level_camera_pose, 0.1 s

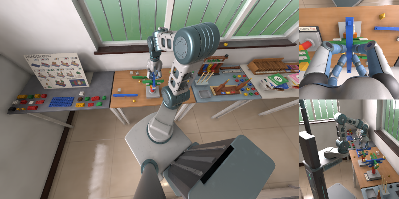R 32 575 519, 0 100 1, -73 -1 68, 21, tips 0 -20 156, 21 0 156, 0 20 156, -20 0 156. Base. Head -36 61. Camera 1530, 0 88 48, 100 0 0
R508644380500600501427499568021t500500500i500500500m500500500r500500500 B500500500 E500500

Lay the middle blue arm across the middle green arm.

R507645378500600500426500567007t500516491i474499485m500474485r526499485
